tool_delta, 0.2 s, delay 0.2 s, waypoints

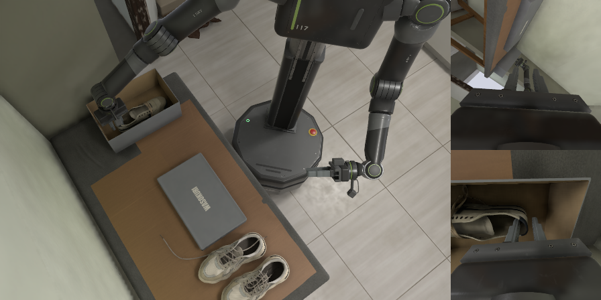R -408 1318 652, -2 100 -6, -79 -5 -61, 26. L 319 1231 427, -99 12 -1, -9 -82 -56, 30. Camera 1381, 1 92 38, 100 -2 0

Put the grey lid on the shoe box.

R501501470501500500503 L500500499500500501500
